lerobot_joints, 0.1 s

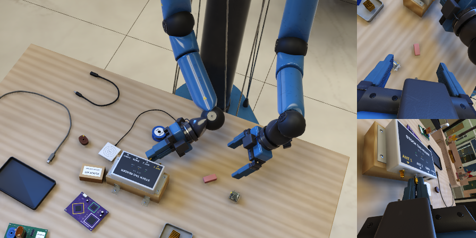R joints -34 17 54 -72 -80 39, 563 -138 60, 58 -74 -35, -9 -49 87, 8. L joints 3 15 89 34 -94 -73, 557 116 125, 15 -56 -82, -97 -25 -1, 94. Torso joints 749. Base. Camera 1398 35 1495, -57 -7 -82, -19 98 5
{"right_j1.pos": -34.3, "right_j2.pos": 16.7, "right_j3.pos": 54.4, "right_j4.pos": -71.6, "right_j5.pos": -80.0, "right_j6.pos": 38.5, "right_grip.pos": 8, "left_j1.pos": 3.1, "left_j2.pos": 14.5, "left_j3.pos": 88.8, "left_j4.pos": 34.3, "left_j5.pos": -94.1, "left_j6.pos": -73.2, "left_grip.pos": 100, "t1.pos": 749.0, "forward.pos": 0.0, "left.pos": 0.0, "turn_left.pos": 0.0}

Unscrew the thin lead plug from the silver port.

{"right_j1.pos": -34.2, "right_j2.pos": 16.3, "right_j3.pos": 55.2, "right_j4.pos": -71.0, "right_j5.pos": -79.6, "right_j6.pos": 37.9, "right_grip.pos": 6, "left_j1.pos": 3.1, "left_j2.pos": 14.5, "left_j3.pos": 88.8, "left_j4.pos": 34.4, "left_j5.pos": -94.1, "left_j6.pos": -73.2, "left_grip.pos": 100, "t1.pos": 748.9, "forward.pos": -0.1, "left.pos": -0.1, "turn_left.pos": 0.0}
